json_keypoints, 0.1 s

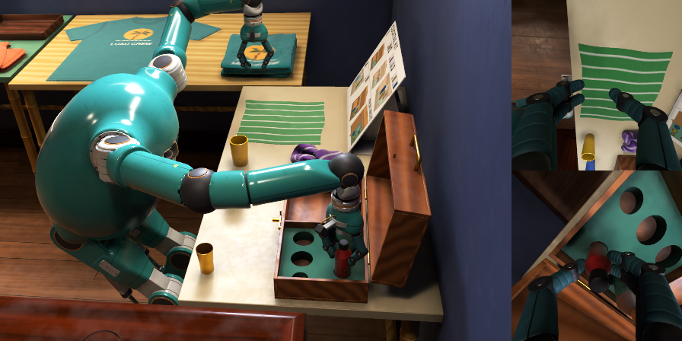R 650 -386 891, 0 1 -100, -77 64 0, 29, tips 0 -23 145, 12 23 146, -12 24 146. L 345 430 972, 0 0 -100, 100 1 0, 35, tips 0 27 145, 12 -26 146, -12 -26 146. Base. Camera 640 -1384 1825, -14 81 -57, 99 13 -6
{"right": {"points": [649.9, -387.0, 1010.7, 669.3, -401.7, 890.7, 631.5, -370.0, 890.8], "thumb": [0.0, -23.0, 144.8], "index": [11.5, 22.8, 145.9], "middle": [-11.5, 23.8, 146.4]}, "left": {"points": [345.3, 429.9, 1092.4, 373.1, 430.5, 972.4, 317.9, 430.0, 972.4], "thumb": [0.0, 26.5, 145.1], "index": [11.5, -25.8, 146.4], "middle": [-11.5, -25.8, 146.4]}, "base": [0.0, 0.0, 0.000]}

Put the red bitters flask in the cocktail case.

{"right": {"points": [649.9, -387.0, 1004.7, 663.7, -397.0, 884.7, 637.1, -374.7, 884.8], "thumb": [0.0, -9.5, 140.6], "index": [11.5, 12.6, 143.1], "middle": [-11.5, 12.4, 143.4]}, "left": {"points": [345.1, 430.0, 1092.4, 373.1, 430.6, 972.5, 317.4, 430.0, 972.4], "thumb": [0.0, 26.9, 145.2], "index": [11.5, -26.2, 146.5], "middle": [-11.5, -26.2, 146.5]}}
